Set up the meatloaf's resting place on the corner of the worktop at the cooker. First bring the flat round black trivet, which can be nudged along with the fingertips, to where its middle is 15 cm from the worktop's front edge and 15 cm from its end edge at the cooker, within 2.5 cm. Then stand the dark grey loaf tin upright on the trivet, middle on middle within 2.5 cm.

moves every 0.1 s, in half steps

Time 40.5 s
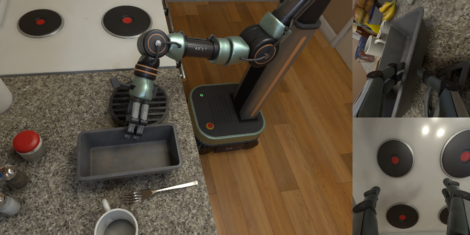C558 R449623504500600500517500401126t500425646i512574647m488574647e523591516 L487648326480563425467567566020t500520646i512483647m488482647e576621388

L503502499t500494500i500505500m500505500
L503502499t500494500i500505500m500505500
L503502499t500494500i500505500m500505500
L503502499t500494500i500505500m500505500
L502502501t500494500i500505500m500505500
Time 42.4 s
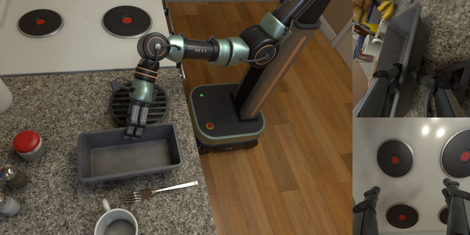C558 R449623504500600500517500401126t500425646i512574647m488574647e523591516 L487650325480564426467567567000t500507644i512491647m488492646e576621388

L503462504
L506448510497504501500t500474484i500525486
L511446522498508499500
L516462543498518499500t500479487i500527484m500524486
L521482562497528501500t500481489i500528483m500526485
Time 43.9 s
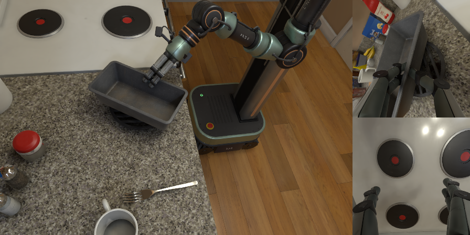C558 R449623504500600500517500401126t500425646i512574647m488574647e523590516 L499641365438564454515567573000t500503642i512490648m488491647e609633401

L507524520499510502500
L504518509t500483491m500527483
L504512502
hold
Lt500484492i500530481
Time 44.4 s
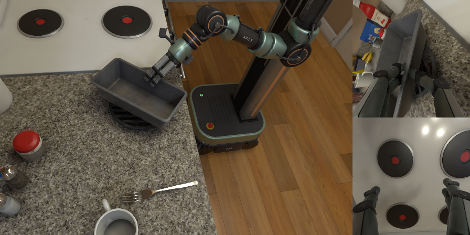C558 R449623504500600500517500401126t500425646i512574647m488574647e523590516 L499643368435562457517568571000t500503642i512490648m488491647e612633403

hold
Lt500488495i500524487m500521488
L503508499t500496499i500509497m500508497
L503506499t500501500i500499500m500499500
L504502502t500502500i500498500m500498500
L505498503t500504500i500498499m500498499
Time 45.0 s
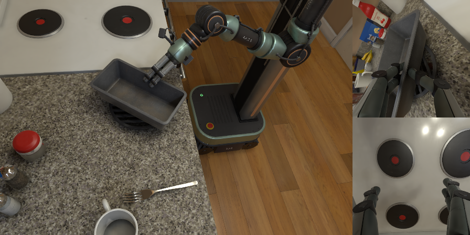C558 R449623504500600500517500401126t500425646i512574647m488574647e523590516 L499644368435563457518568571000t500503641i512486649m488487648e612633403

L504490505t500505501i500498499m500498499
L506482506t500518503i500490498m500489499
L509466509t500526503i500480497m500480498
L510452510t500531502i500477498m500476499
L511440513t500523501i500481500m500480500
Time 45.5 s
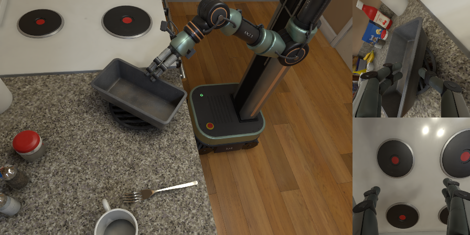C558 R449623504500600500517500401126t500425646i512574647m488574647e523590516 L500639370435563457518567572033t500524645i512473646m488475646e611633404

L514432517
L525426521
L539424524t500503500
L546432525
L544440524
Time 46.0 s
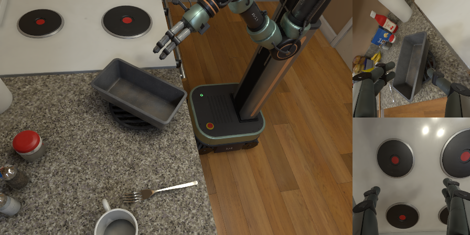C558 R449623504500600500517500401126t500425646i512574647m488574647e523590516 L508619375435563457518567572066t500542645i512459647m488459647e606633412

L534456516
L524470511
L513486505
hold
hold
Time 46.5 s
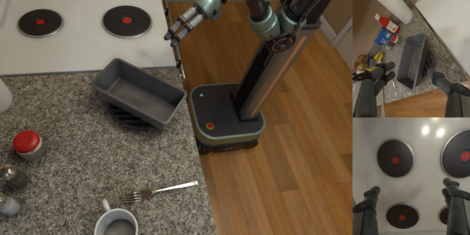C558 R449623504500600500517500401126t500425646i512574647m488574647e523590516 L513612378435563457518568571067t500543645i512459647m488459647e604633418

hold
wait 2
L500500500
L500502500
hold
hold
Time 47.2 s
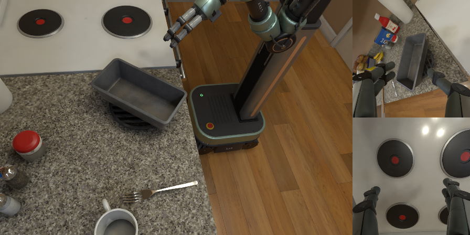C558 R449623504500600500517500401126t500425646i512574647m488574647e523590516 L513613378435563457518568571067t500543645i512459647m488459647e604633418

hold
hold
hold
hold
hold
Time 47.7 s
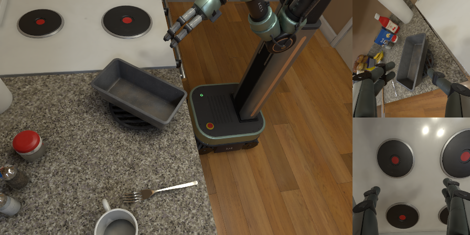C558 R449623504500600500517500401126t500425646i512574647m488574647e523590516 L513613378435563457518568571067t500543645i512459647m488459647e605633418

hold
hold
hold
hold
hold
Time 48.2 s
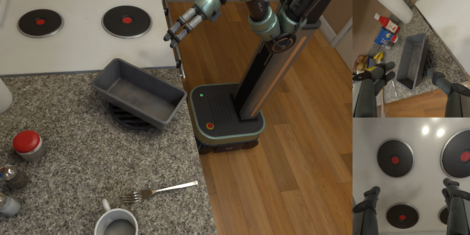C558 R449623504500600500517500401126t500425646i512574647m488574647e523590516 L513613378435563457518568571067t500543645i512459647m488459647e605633418

done
